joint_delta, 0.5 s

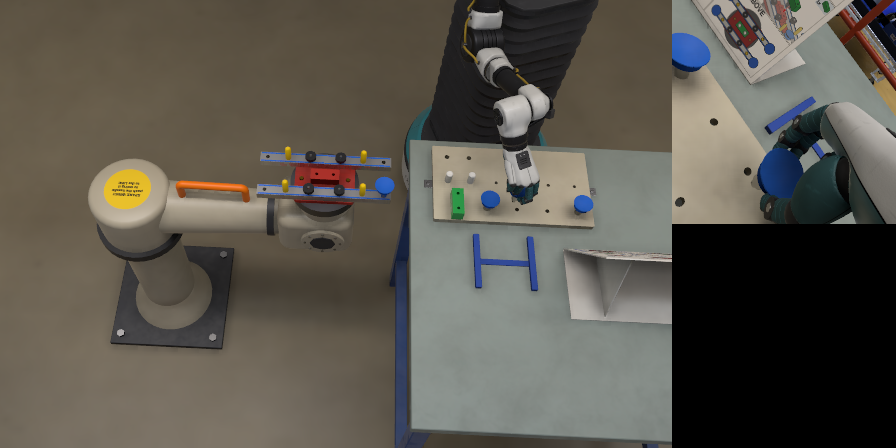R joints 25 10 90 13 -77 -5, 568 -286 947, 1 0 -100, 100 9 1, 36, tips 15 21 124, 24 72 125, 5 72 125, -9 40 60, -21 40 55. Torso joints 441. Base. Camera 1327 -1050 2524, -44 16 -88, 30 95 2

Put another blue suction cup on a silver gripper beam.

R314574737376410833485t502528492i498485497m500487496r499501497l500501497 B500500500
